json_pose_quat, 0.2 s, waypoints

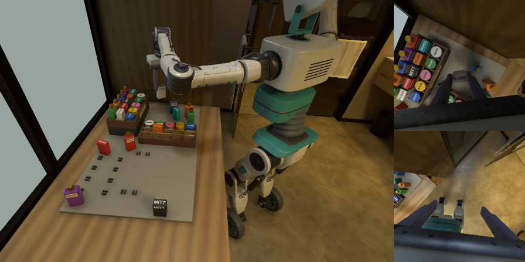R 362 -87 442, 0 0 -100, 0 -100 0, 128. L 427 473 187, 15 1 -99, -2 -100 -1, 41. Base. Camera -470 880 664, 64 -47 -61, -55 -83 6
{"right": {"position": [0.362, -0.087, 0.442], "rotation": [0.001, -1.000, 0.000, 0.001], "gripper": 0.128}, "left": {"position": [0.427, 0.473, 0.187], "rotation": [0.004, -0.997, 0.010, -0.075], "gripper": 0.041}, "base": [0.000, 0.000, 0.000]}

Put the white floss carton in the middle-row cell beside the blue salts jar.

{"right": {"rotation": [0.000, -1.000, 0.000, 0.000]}, "left": {"position": [0.398, 0.472, 0.185], "rotation": [0.012, -0.988, -0.137, -0.070], "gripper": 0.039}}
